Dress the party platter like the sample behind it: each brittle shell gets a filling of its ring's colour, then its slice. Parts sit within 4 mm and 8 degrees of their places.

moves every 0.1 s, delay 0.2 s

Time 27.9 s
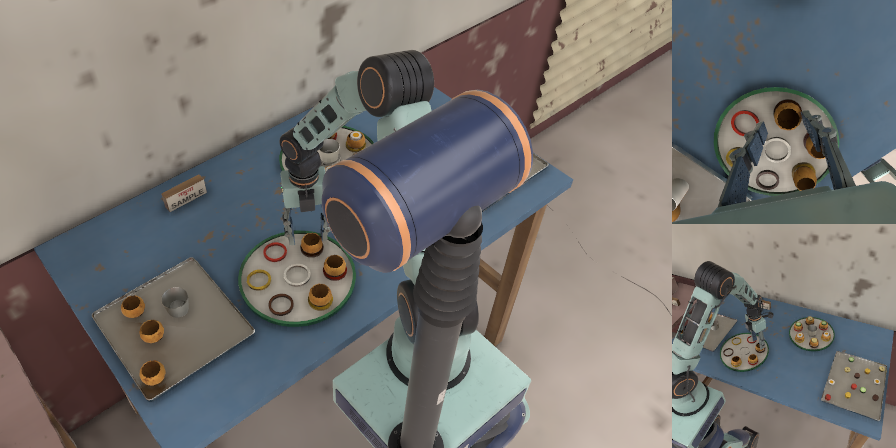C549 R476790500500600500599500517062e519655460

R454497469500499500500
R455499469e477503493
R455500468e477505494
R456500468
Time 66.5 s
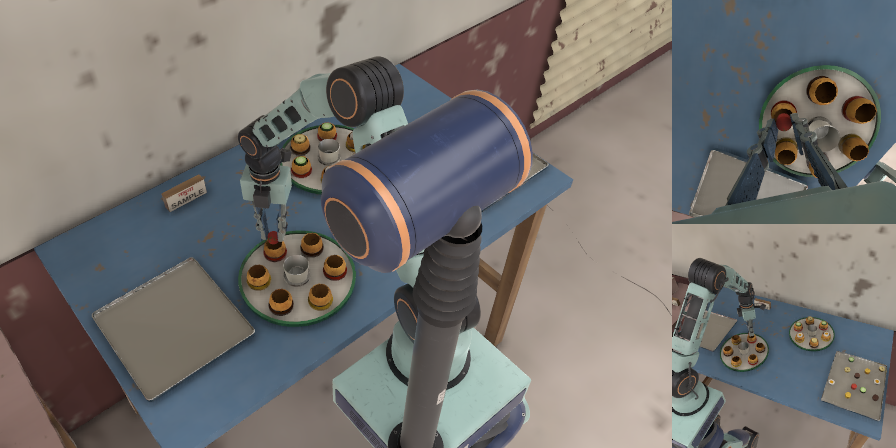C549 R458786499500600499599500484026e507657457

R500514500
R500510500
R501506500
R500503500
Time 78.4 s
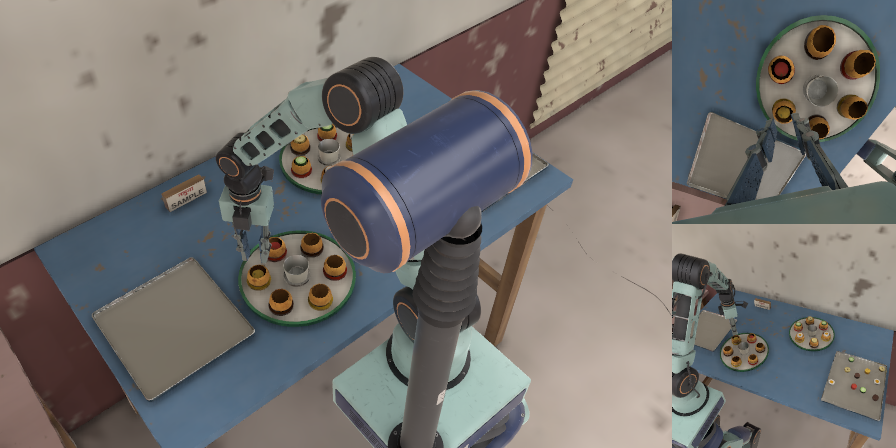C549 R450780478500600499599500484029e506650446

B500489500
B501486500
B501483500
B501480500
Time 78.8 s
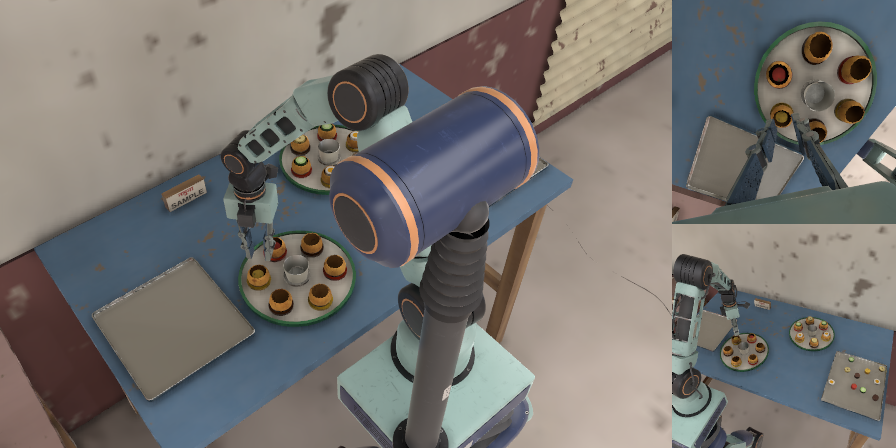C549 R453780481500600500599500484029e508651448

B501477500
B501474500
B501471500
B501469500
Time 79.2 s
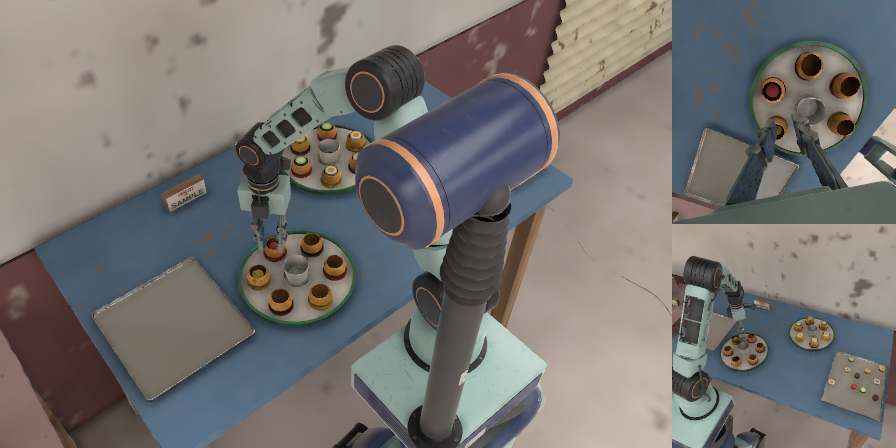C549 R459780487500600500599500484029e514651454

B501467500
B501466500
B501464501
B501463501
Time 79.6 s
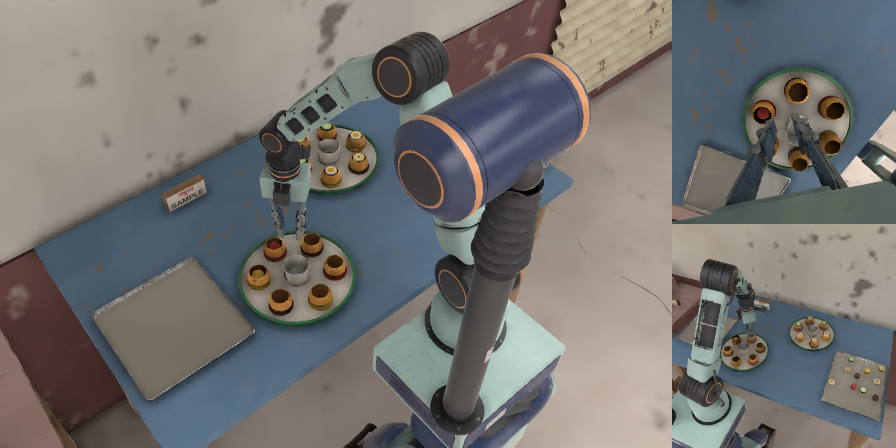C549 R470780496500600499599500484029e525651463

B501462500
B502462500
B502462500
B501461500
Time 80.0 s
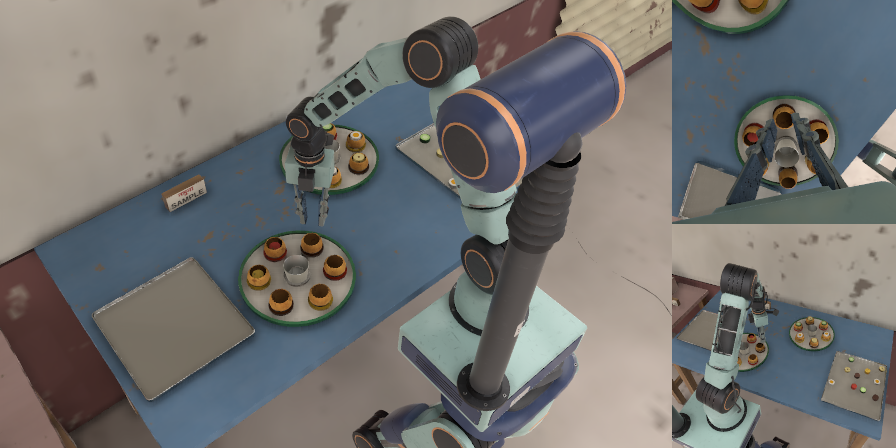C549 R482780507500600499599500485029e537651473

B501462500
B501463500
B501465500
B501466500
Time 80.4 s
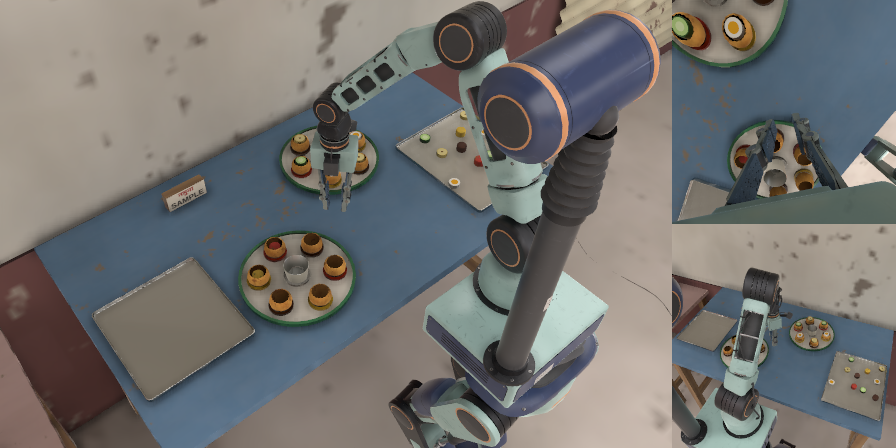C549 R495780518500600499599500485029e550651484

B501467500
B501469500
B501471500
B501474500
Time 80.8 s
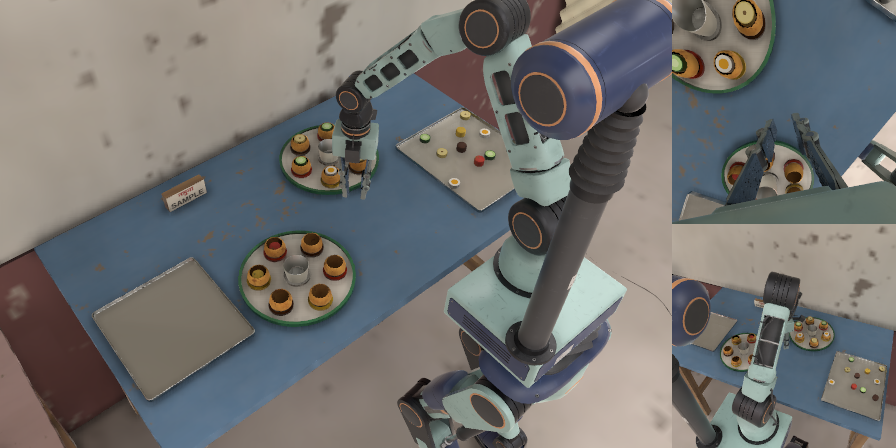C549 R506780528500600499599500485029e561651494

B501477500
B501480501
B501483501
B501486500
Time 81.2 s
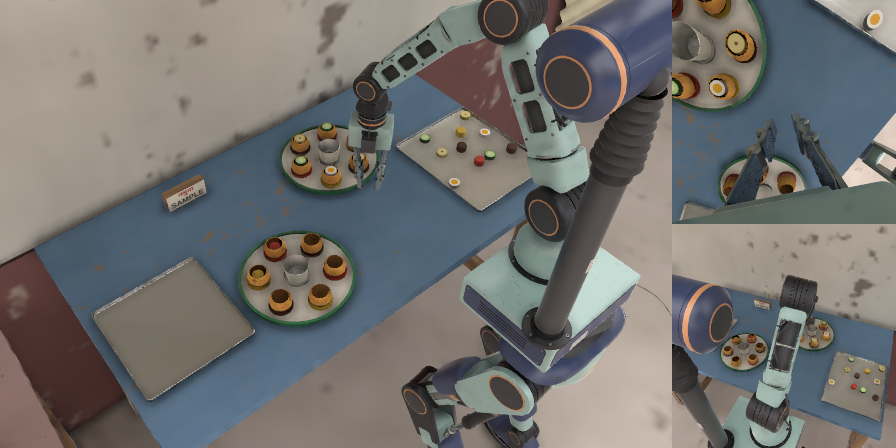C549 R514780535500600499599500485029e570651502

B500489499
B500493500
B500497500
hold
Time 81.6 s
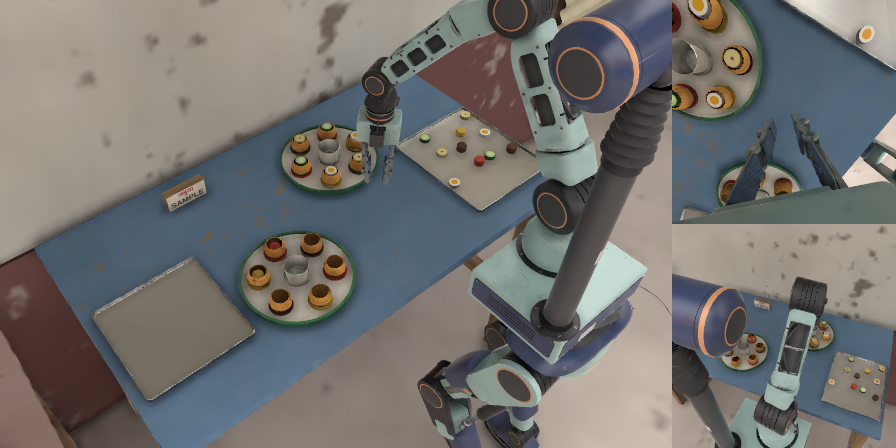C549 R519780539500600499599500485029e575651506

hold
hold
R506501505500500500511
R513501511
R522502518
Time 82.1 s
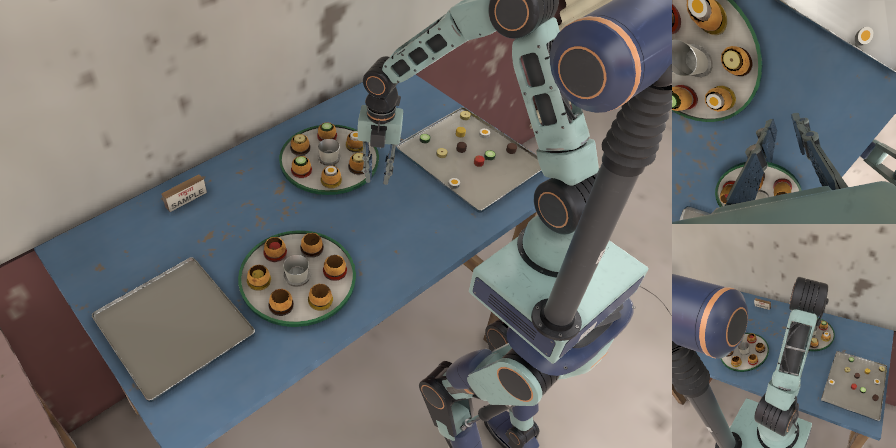C549 R519780539500600499599500485029e575651507

R529503524
R536504529
R539504532
R539504532
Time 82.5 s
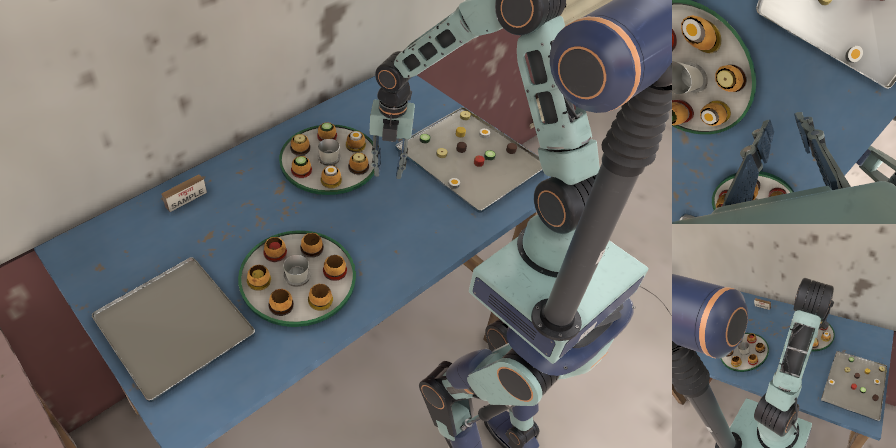C549 R528781546499600499599500485040e579650509

R539505533
R540506532
R540506533e520507515
R539506532e520508516
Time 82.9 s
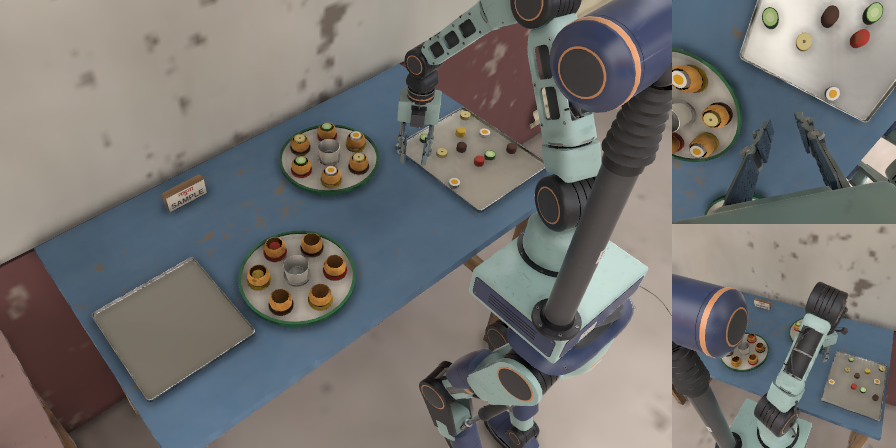C549 R545783561499600499599501485040e587651515

R539506532e518509516
R539507532e517510516
R538509532e517512516
R534510528e515513515
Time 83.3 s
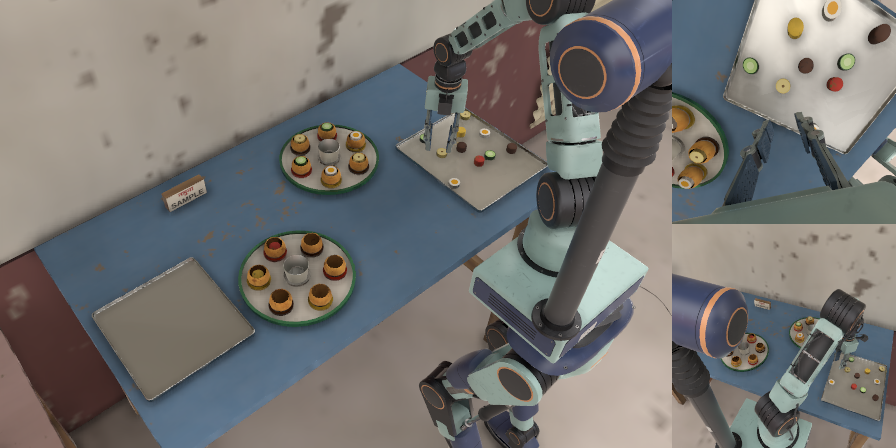C549 R562786575499600499599501485040e596655522

R529510524e513512514
R518511515501500499500e507510511
R509512508
R503507503
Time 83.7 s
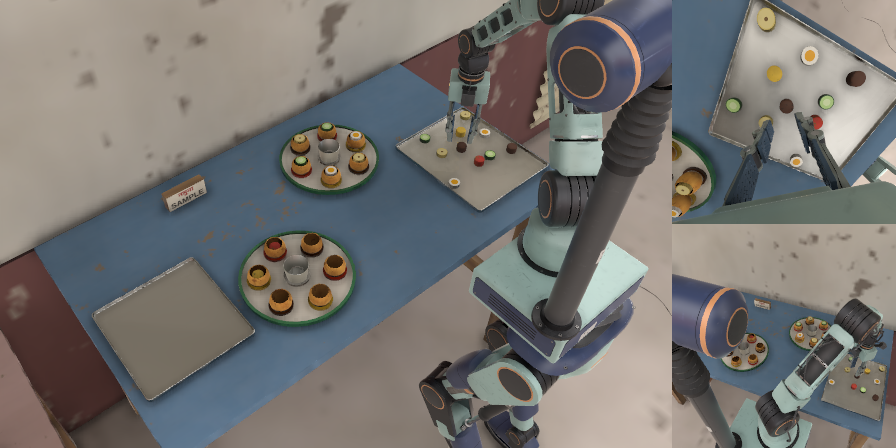C549 R577790588499600499599501485040e603660529

hold
hold
R499500499
hold
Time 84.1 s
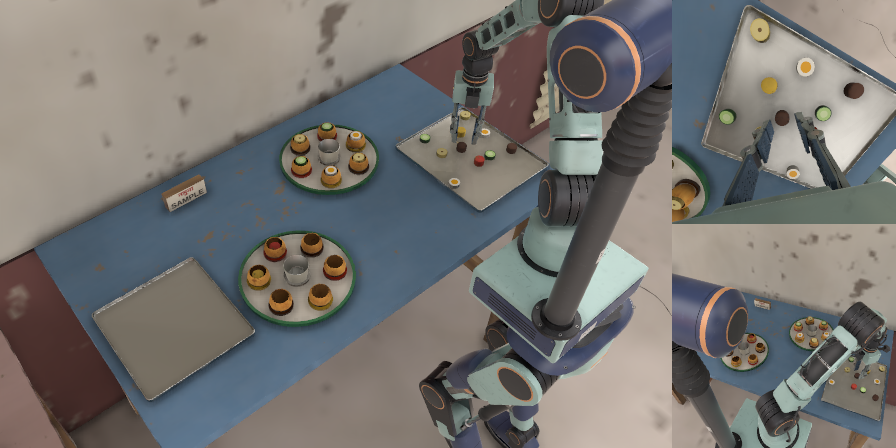C549 R579793590500600500599500485040e604663531

R500500500
R500503501
R499509501
R499512501
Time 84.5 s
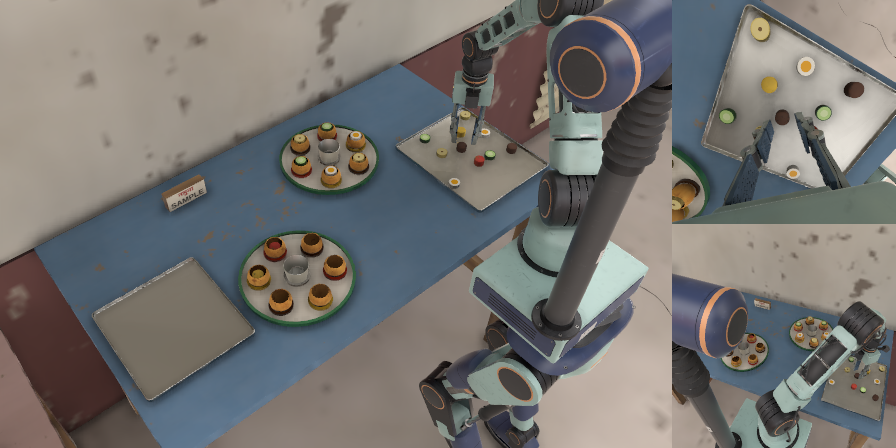C549 R579793590500600500599500485040e603663531

R499512501
R499508500
R499505500
hold
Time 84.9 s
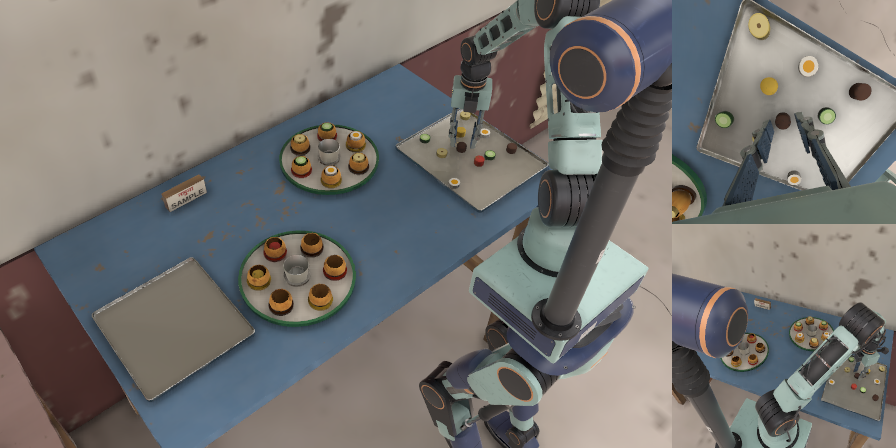C549 R579798590500600500599500485040e603665533

hold
R500500500500500500486
hold
hold
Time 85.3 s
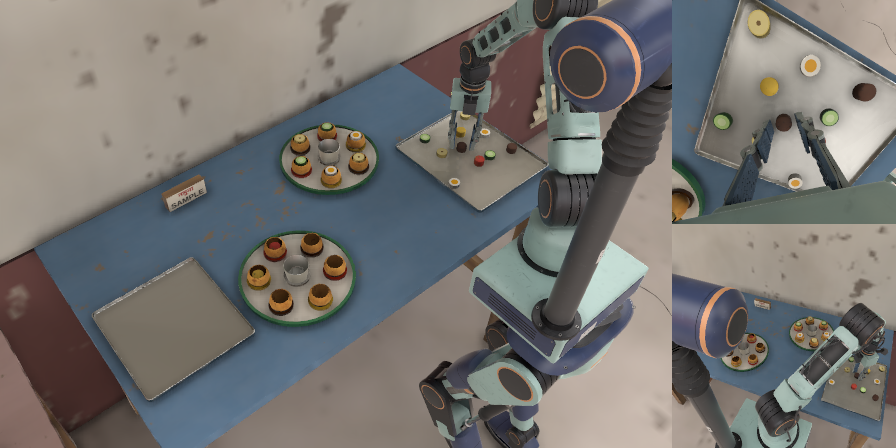C549 R579799590500600500599500485040e602666534

hold
R500499500
R500492500
R499482499
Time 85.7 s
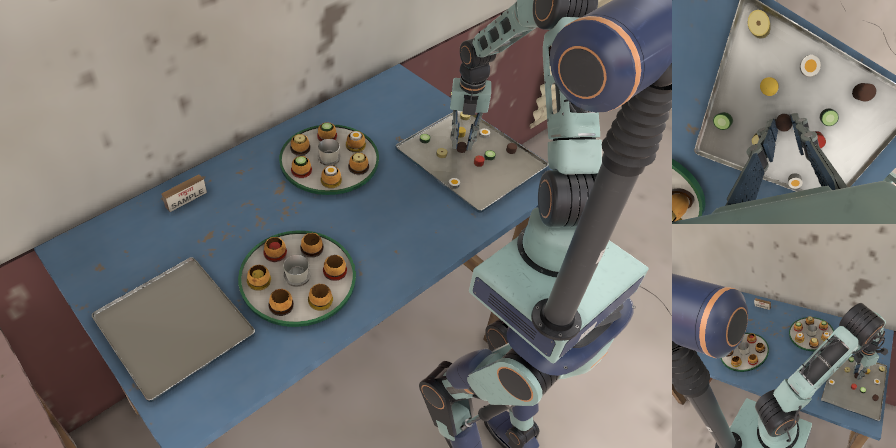C549 R579799590500600500599500485027e602666534

R493472493
R486467485
R477473474
R469482466
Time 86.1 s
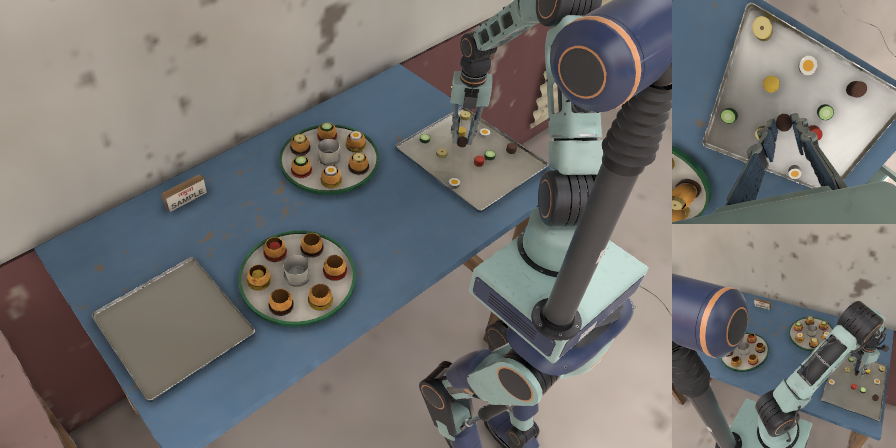C549 R577792589500600500599500485026e602662530

R464492461
R463498460
R463500460
R463500459e486493486
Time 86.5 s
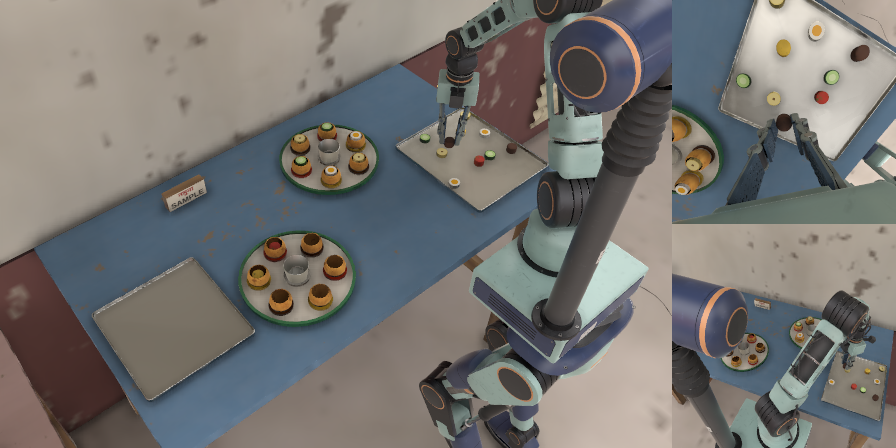C549 R565783575500600500599500485026e597653519

R463500459
R463500459
R462500459
R463500460
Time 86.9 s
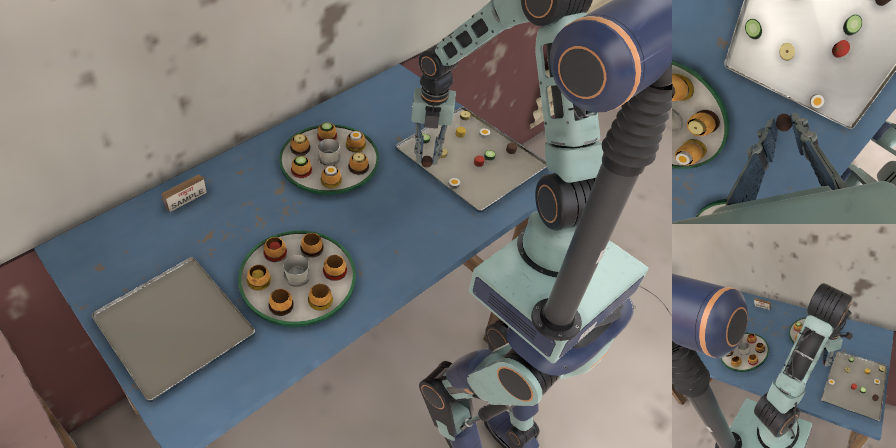C549 R549783557501600500599500485026e589649512

R463500460
R463500459
R462500459
R462500459
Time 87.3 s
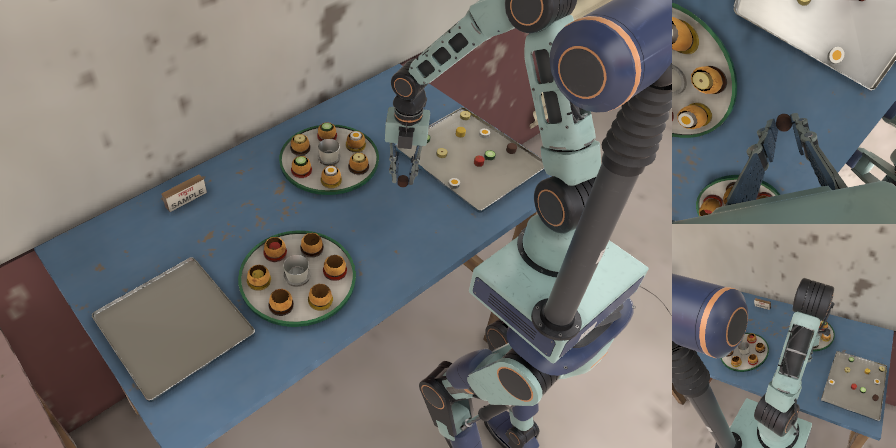C549 R533783539501600500599499485026e581648505

R463500459
R464500460e482504491
R463500460
R463500460
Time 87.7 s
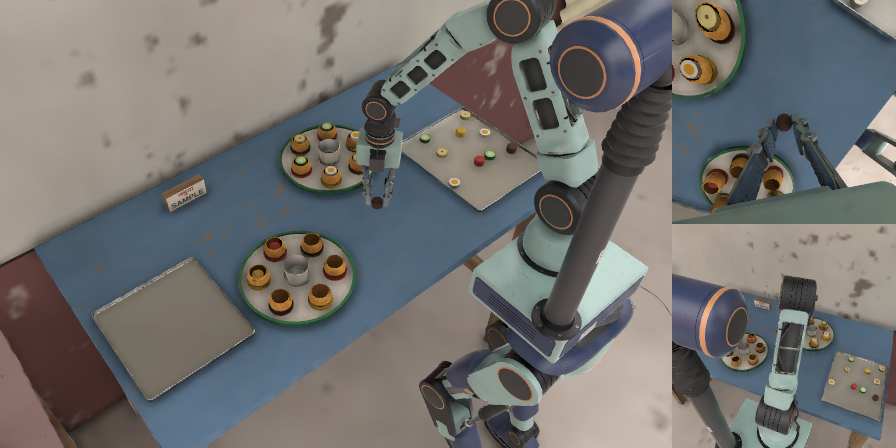C549 R517783521501600500599499485026e571648499

R462500459
R463500459
R464500460
R463500460
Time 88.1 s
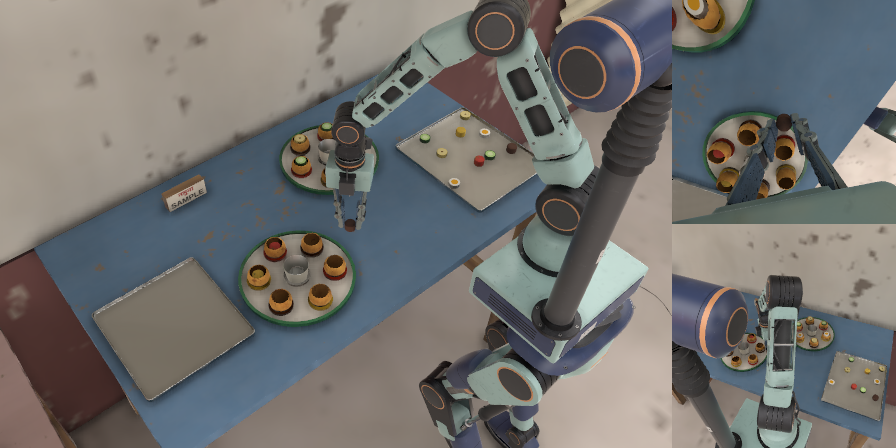C549 R500783502501600500599499485026e562651494

R462500459
R463500460e477514487
R463500460e477516487
R463501460e476518484
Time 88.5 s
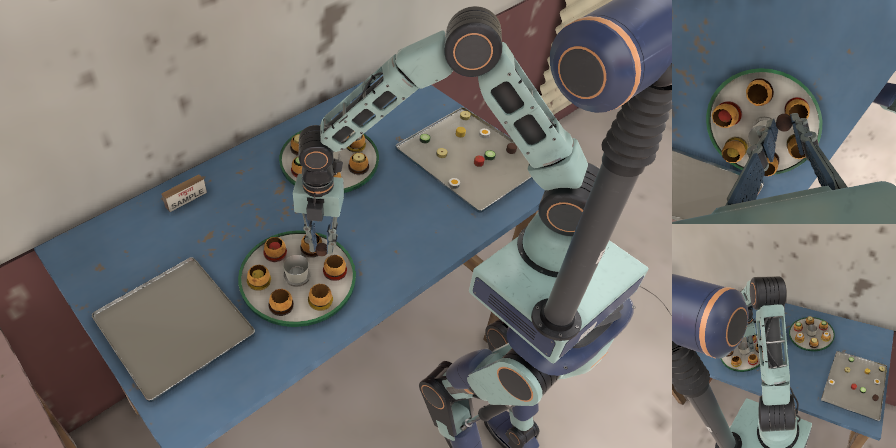C549 R484783485501600500599499485026e551656487

R467502463e478518484
R472504469
R481507480
R490510490
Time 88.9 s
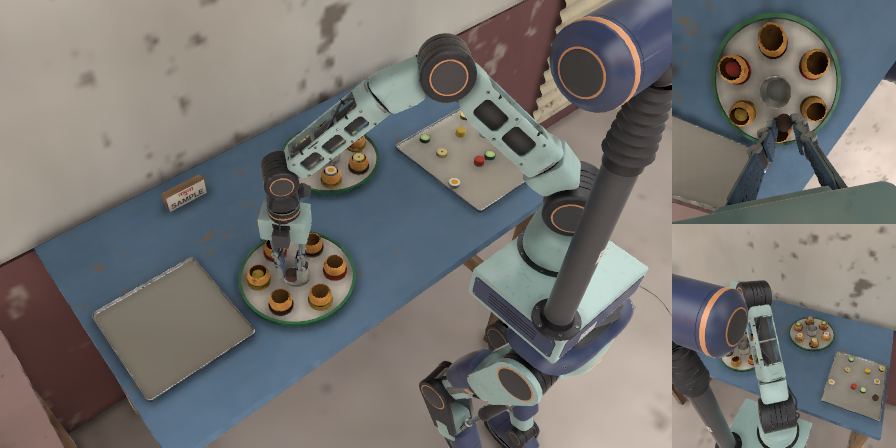C549 R469784467501600500599499485026e540664480

R496506497
R499502499
hold
hold
